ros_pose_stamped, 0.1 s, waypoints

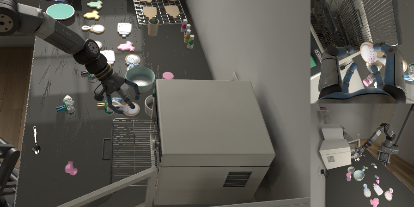R 429 -418 186, 19 -66 -73, 53 70 -49, 64, tips 0 -36 122, 42 0 123, 0 42 123, -28 0 121. Camera -239 -932 1102, 58 36 -73, 60 -80 8
pose: {position: {x: 0.4289, y: -0.4180, z: 0.1862}, orientation: {x: 0.228, y: 0.902, z: -0.317, w: 0.187}}
gripper: {position: 0.0638}
thumb: {thumb_x: 0.0000, thumb_y: -0.0356, thumb_z: 0.1217}
index: {index_x: 0.0420, index_y: 0.0000, index_z: 0.1231}
middle: {middle_x: 0.0000, middle_y: 0.0416, middle_z: 0.1231}
ring: {ring_x: -0.0276, ring_y: 0.0000, ring_z: 0.1208}

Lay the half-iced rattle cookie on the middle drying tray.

pose: {position: {x: 0.3985, y: -0.4581, z: 0.1767}, orientation: {x: 0.231, y: 0.900, z: -0.318, w: 0.186}}
gripper: {position: 0.0490}
thumb: {thumb_x: 0.0000, thumb_y: -0.0351, thumb_z: 0.1219}
index: {index_x: 0.0276, index_y: 0.0000, index_z: 0.1210}
middle: {middle_x: 0.0000, middle_y: 0.0267, middle_z: 0.1201}
ring: {ring_x: -0.0270, ring_y: 0.0000, ring_z: 0.1205}
